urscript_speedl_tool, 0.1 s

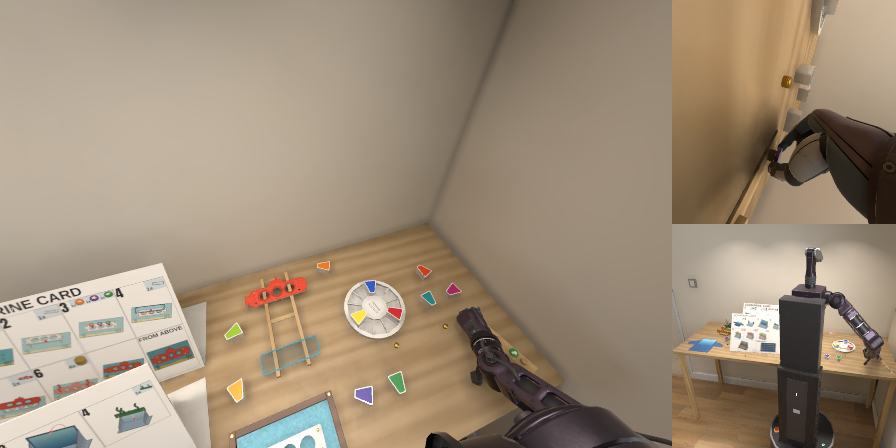R 404 704 306, 68 55 48, -57 -1 82, 9, tips 13 23 104, 13 53 105, 5 37 56, -8 34 51, -18 33 46. Base. Camera 723, 0 71 70, 100 0 0

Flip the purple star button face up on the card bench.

speedl(in_tool([-0.052, -0.008, -0.043, 0.00, 0.00, 0.00]), a=5)
rq_move(255)
set_thumb([0.000, 0.000, 0.000])
set_index([0.000, 0.000, 0.000])
set_middle([0.000, 0.000, 0.000])
set_ring([0.000, 0.000, 0.000])
set_little([0.000, 0.000, 0.000])
set_base([0.000, 0.000, 0.00])
